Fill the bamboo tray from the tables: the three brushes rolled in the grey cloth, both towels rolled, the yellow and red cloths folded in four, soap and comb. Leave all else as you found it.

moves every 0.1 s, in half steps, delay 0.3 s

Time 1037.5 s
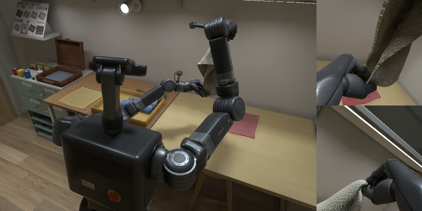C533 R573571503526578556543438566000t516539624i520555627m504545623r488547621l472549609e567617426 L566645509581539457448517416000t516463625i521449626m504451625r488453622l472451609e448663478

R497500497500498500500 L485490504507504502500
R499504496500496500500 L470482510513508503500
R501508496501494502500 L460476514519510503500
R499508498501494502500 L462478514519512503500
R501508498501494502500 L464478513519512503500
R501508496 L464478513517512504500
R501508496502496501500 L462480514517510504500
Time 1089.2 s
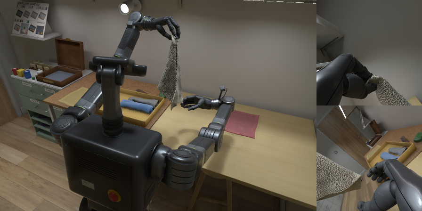C533 R537659500410513458458500591060t515509625i521584626m504584626r488585621l472586609e555659431 L519567496562564454442577528000t516463625i521449626m504452624r488453622l472451609e444610485

hold
hold
hold
hold
hold
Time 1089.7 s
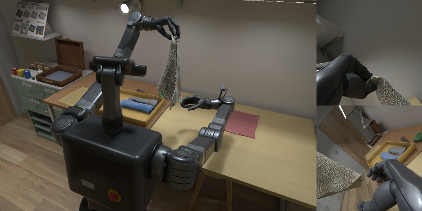C533 R537659500410513458458500591060t515509625i521584626m504584626r488585621l472586609e555659431 L519567496562564454442577528000t516463625i521449626m504452624r488453622l472451609e444610485

hold
hold
hold
hold
hold
hold
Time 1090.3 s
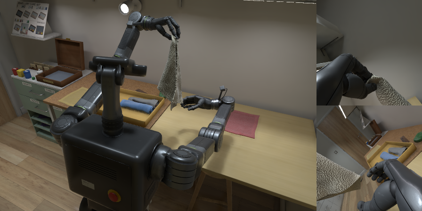C533 R537659500410513458458500591060t515509625i521584626m504584626r488585621l472586609e555659431 L519567496562564454442577528000t516463625i521449626m504452624r488453622l472451609e444610485

hold
hold
hold
hold
hold
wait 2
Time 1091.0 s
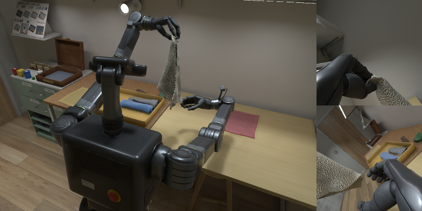C533 R537659500410513458458500591060t515509625i521584626m504584626r488585621l472586609e555659431 L519567496562564454442577528000t516463625i521449626m504452624r488453622l472451609e444610485

hold
hold
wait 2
R497496488
R496494478
R496494470e510540475
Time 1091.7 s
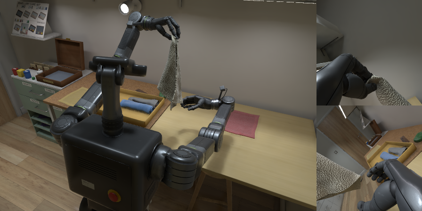C533 R537659500410513458458500591060t515509625i521584626m504584626r488585621l472586609e555659431 L519567496562564454442577528000t516463625i521449626m504452624r488453622l472451609e444610485

R496494470e513536472
R497496472e514530474
R497496474e509524479
R497496482
hold
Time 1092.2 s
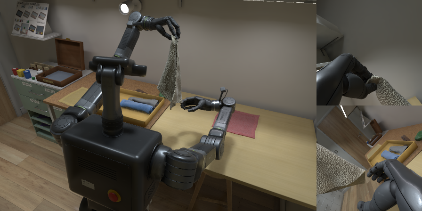C533 R537659495410513458458500591060t515509625i521584626m504584626r488585621l472586609e557668425 L519567496562564454442577528000t516463625i521449626m504452624r488453622l472451609e444610485

R497496497
hold
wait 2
R492512500501498502500e502498501
R485526504502496501500e501496502
R481534505503496503500e502496501
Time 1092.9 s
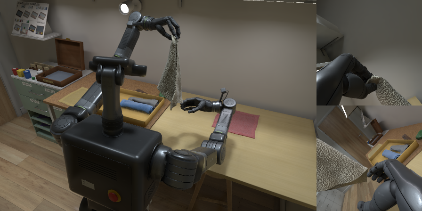C533 R536658492410512458458500591060t515509625i521584626m504584626r488585621l472586609e557671423 L519567496562564454442577528000t516463625i521449626m504452624r488453622l472451609e444610485

R481532505e502496501
R481534505503496503500e499494504
R481532505e496492509
R477520506504496501500e490492511
R472508505504496501500e487496512
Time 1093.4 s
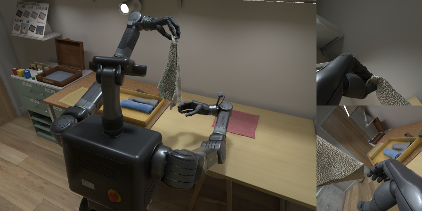C533 R533665494411511456455498589060t515509625i521584626m504584626r488585621l472586609e558670422 L519567496562564454442577528000t516463625i521449626m504452624r488453622l472451609e444610485

R469504506503496503500e483498515
R467502507503496503500
R467502507
R469502506502496501500
R469502506502496501500
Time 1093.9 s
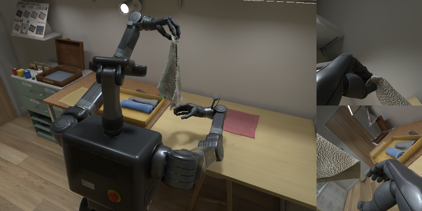C533 R527670496412510453452494588060t515509625i521584626m504584626r488585621l472586609e556670425 L519567496562564454442577528000t516463625i521449626m504452624r488453622l472451609e444610485

R470500506503496503500
R480492501503496503500
R489484499505496503500
R497478497505496503500
R497478495503496503500
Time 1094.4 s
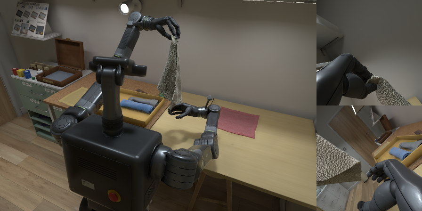C533 R520671498414510450450491586060t515509625i521584626m504584626r488585621l472586609e551670427 L519567496562563454442577528000t516463625i521449626m504452624r488453622l472451609e444610485

R497476495503494503500
R495476495503494503500
R495476497505494503500
R497478497505496503500
R497476497505496503500
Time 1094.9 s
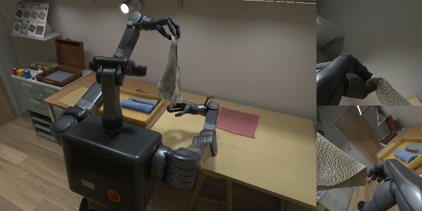C533 R519665497416509447446487583060t515509625i521584626m504584626r488585621l472586609e550667430 L519567496562563454442577528000t516463625i521449626m504452624r488453622l472451609e444610485

R497480495503496503500
R497486495
hold
hold
hold
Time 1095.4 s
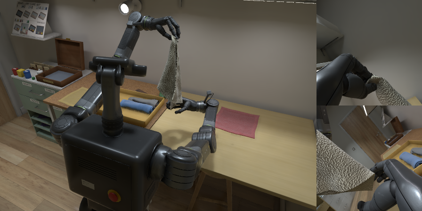C533 R519661497418509444443483581060t515509625i521584626m504584626r488585621l472586609e549665431 L519567496562563454442577528000t516463625i521449626m504452624r488453622l472451609e444610485

hold
hold
R499498498
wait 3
Rt500506500i500496500m500495500r500495500l500495500
R499496496
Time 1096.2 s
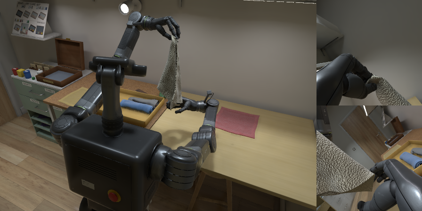C533 R519661497418508444443483581060t515509625i521584626m504584626r488585621l472586609e549664432 L519567496562563454442577528000t516463625i521449626m504452624r488453622l472451609e444610485

Ri500495500m500495500r500495500
Rt500504500i500495500m500494500r500495500l500496500
Rt500504500i500495500m500494500r500495500l500495500
Rt500504500i500495500m500494500r500495500
Rt500504500i500494500m500494500r500495500l500496500
Rt500504500i500494500m500494500r500495500l500495500
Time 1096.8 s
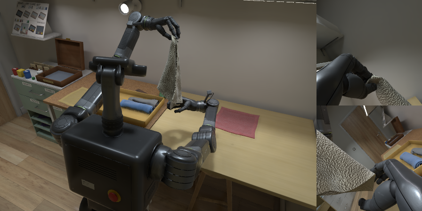C533 R519661497418509444443483581045t515516625i521577626m504575626r488577621l472579609e549664432 L519567496562563454442577528000t516463625i521449626m504452624r488453622l472451609e444610485

Rt500505500i500494500m500494500r500495500l500495500
Rt500505500i500494500m500494500r500495500l500495500
Rt500505500i500494500m500494500r500496500l500495500
Rt500505500i500494500m500494500r500496500l500495500
Rt500505500i500494500m500494500r499496500l500495500
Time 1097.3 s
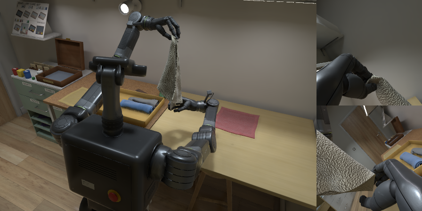C533 R519661497418509444443483581030t515523625i521568626m504567626r488570621l472572609e549664432 L519567496562563454442577528000t516463625i521449626m504452624r488453622l472451609e444610485

Rt500506500i500494500m500494500r499496500l500495500
Rt500506500i500494500m500494500r500496500l500494500
Rt499505500i500494500m500494500r500495500l500494500
Rt499506500i500493500m500494500r500495500l500494500
Rt500506499i500493499m500494499r500495500l500494500
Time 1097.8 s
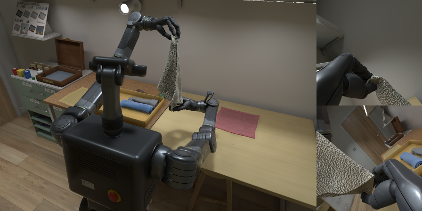C533 R519661497418509444443483581013t516530625i521559626m504557626r487564621l472564609e549664432 L519567496562563454442577528000t516463625i521449626m504452624r488453622l472451609e444610485

Rt500506499i500493499m500493499r500495500l500494500
Rt500506500i500494499r500495500l500494500
Ri500494499r500495500l500494500
Rt500505499i500496499r500493500l500494500
Rt501513496i499491497m501495498r500492500
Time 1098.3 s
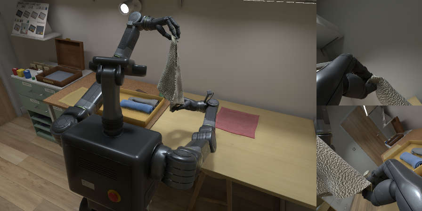C533 R519661497418509444443483581001t515535625i521553626m504550626r487557622l472555609e549664432 L519567496562563454442577528000t516463625i521449626m504452624r488453622l472451609e444610485

Rt502520493i498488495m501493497
R498496499t502522492i498487495m501493497
hold
hold
R499496496
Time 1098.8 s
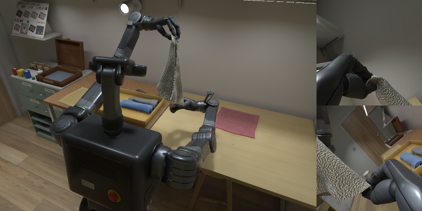C533 R519661497418508444443483581000t514536625i521551626m504549626r487547622l472549610e549664432 L519567496562563454442577528000t516463625i521449626m504452624r488453622l472451609e444610485

R499494496
R498494499
hold
R498496499
hold
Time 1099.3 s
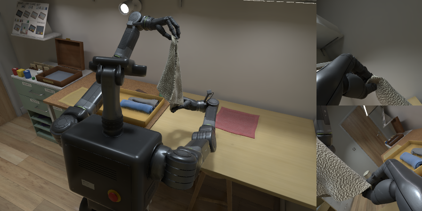C533 R519660497418509444443483581000t514536625i520551626m504548626r487547622l472549609e549664432 L519567496562563454442577528000t516463625i521449626m504452624r488453622l472451609e444610485

R499494496
hold
hold
hold
hold
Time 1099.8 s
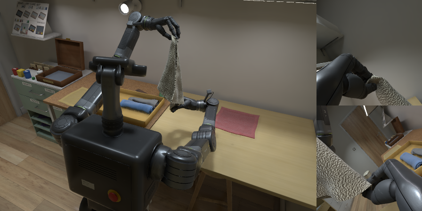C533 R519660498418509444443483581000t514536625i520551626m504548626r487547622l472549609e549664432 L519567496562563454442577528000t516463625i521449626m504452624r488453622l472451609e444610485

hold
hold
hold
hold
hold
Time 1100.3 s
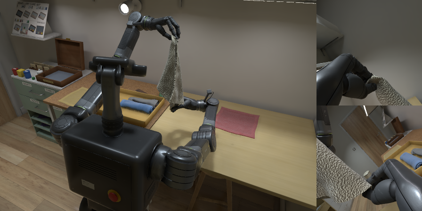C533 R519660498418508444443483581000t514536625i520551626m504548626r487547622l472549609e549664432 L519567496562563454442577528000t516463625i521449626m504452624r488453622l472451609e444610485

hold
hold
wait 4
R515488494503506495500e520500489 L498502501500498500500
R530480490508512490500e539508473 L497504503500496500500
R540476486510518489500e547514465 L497508505501494502500
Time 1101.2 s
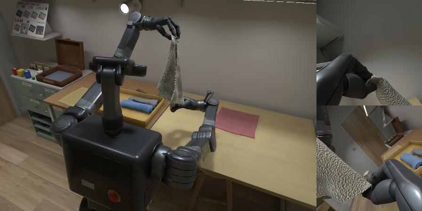C533 R519660498418509444443483581000t514536625i520551626m504548626r487547622l472549609e549664432 L519567496562563454442577528000t516463625i521449626m504452624r488453622l472451609e444610485

R540478486510518489500e537518466 L497508505
R540478486510518489500 L496508507499496502500
R540478488509518487500m501493496 L496508507498494501500
R538476488509518487500 L496508507500494500500e489510507
R538476488510518489500 L495508505501494502500e485508506
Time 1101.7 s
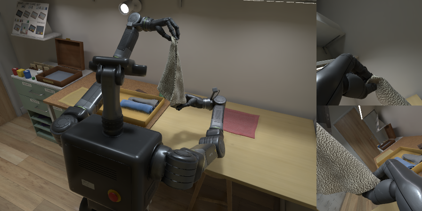C533 R526656496413519455452482586000t514536625i520551626m504549626r487547622l472549609e557666426 L518569497563564456441576526000t516463625i521449626m504452624r488453622l472451609e443612486

R538478486508518490500 L494506508501494502500
R538478486508518490500 L496506507
R538478486509518487500 L496508507500496500500
R538476488510518489500 L496508507499494502500
R538476488509518487500 L496508507499494502500
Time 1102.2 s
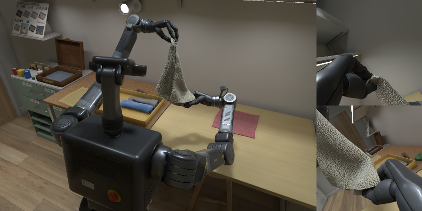C533 R537651493409531472465480591000t514536625i520551626m504549626r487547622l472549609e566669417 L518572500564565459439576523000t516463625i521449626m504452624r488453622l472451609e440614487

R536478489509518487500 L495506505501494502500
R538478486509518487500 L495508505500494500500
R536478487510516489500 L494508508500494500500
R532472490508516490500 L494514510499494502500
R530470494505516488500 L492518510499494502500
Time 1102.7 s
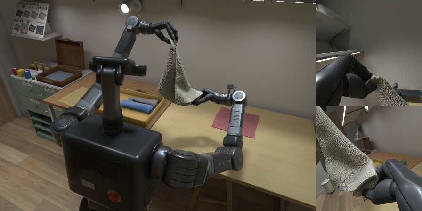C533 R546647491410542487476476594000t514536625i520551626m504549626r487547622l472549609e571668411 L518574502565566462437575520000t516463625i521449626m504452624r488453622l472451609e438616488

R528466495505516486500 L490524511497494503500
R526466495505516486500 L491526513497494503500
R526466495505516486500 L491524513497492503500
R528468495505516486500 L491524513497492503500
R528466495505516486500 L490522511497492503500
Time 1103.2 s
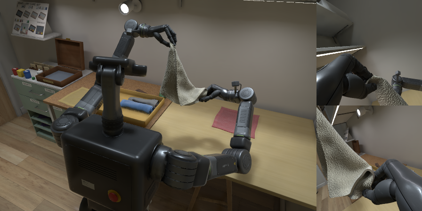C533 R555640490415552503487473595000t514536625i520551626m504549626r487547622l472549609e577665405 L516579506566566464434574515000t516463625i521449626m504452624r488453622l472451609e435622490

R526466497505516486500 L492524510497494503500
R526468495505516486500 L493524512497494503500
R526468495505516486500 L491524513497492503500
R526468495505516486500 L491524513499492502500
R526466495505516486500 L490524511499492502500
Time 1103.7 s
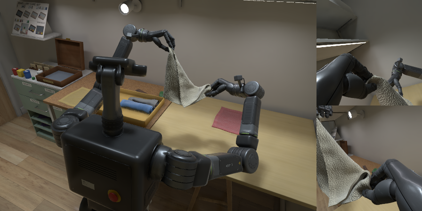C533 R562634490422560515496471595000t514536625i520551626m504549626r487547622l472549609e581661403 L515585509566567466432572509000t516463625i521449626m504452624r488453622l472451609e433627491

R526468495505516486500 L491524513497494503500
R526466495505516488500 L491524513497494503500
R526468495505516488500 L493524512497492503500
R526468497505516486500 L493524512497492503500
R526468495505516486500 L491524513497492503500
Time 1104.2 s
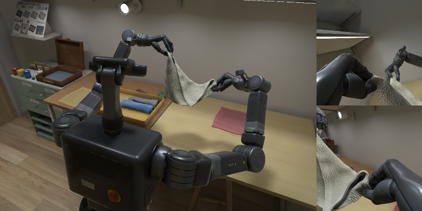C533 R570627489432568528505467594000t514536625i520551626m504549626r487547622l472549609e584656400 L514592513567568469429571503000t516463625i521449626m504452624r488453622l472451609e430632492

R524468496505516486500 L491524513497494503500
R526468495505516486500 L491524513499494502500
R526468497505516486500 L493524512497492503500
R526466497505516486500 L491524513497492503500
R522468496505516486500 L492524510497492503500
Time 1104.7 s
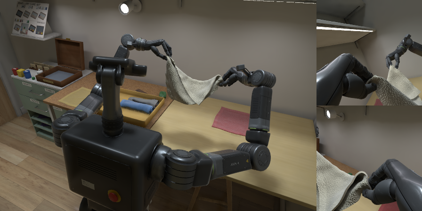C533 R577620489445574539514462591000t514536625i520551626m504549626r487547622l472549609e587651397 L513598516567569471427569496000t516463625i521449626m504452624r488453622l472451609e427637492

R508468500503516487500 L500530506497492503500
R495470503501516489500 L508536500494492502500
R487468505501516489500 L514540496492492502500e489532497
R485468506501518489500 L514538496492492500500
R485468504499518488500e502472506 L512540497492492502500
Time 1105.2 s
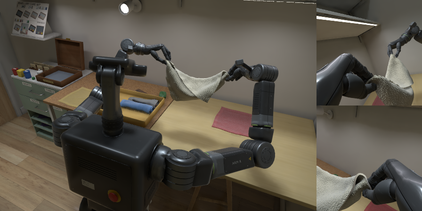C533 R583612489459578548522458588000t514536625i520551626m504549627r487547622l472549609e588646396 L513605519567570474426567489000t516463625i521449626m504452624r488453622l472451609e424642492

R485468504499516488500 L512540497492492500500
R486468504499516490500 L511538495492490502500
R485470506501516489500 L515542494492490502500
R485470506501516489500 L514540496494492502500
R485470506501516489500 L514540496494492500500
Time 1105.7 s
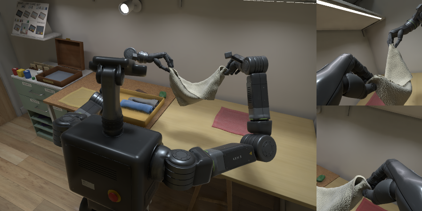C533 R580605491475581553531455584000t514536625i520551626m504549627r487547622l472549609e589639398 L517617518568569474427564478000t516463625i521449626m504451624r488453622l472451609e422651491

R485468506499516488500 L514538496492492500500
R485468506499518488500 L514540496492490502500
R485468506499518490500 L514538496492492502500
R487468505501516489500 L514540496492492502500
R485468506501516489500 L515538496494492500500
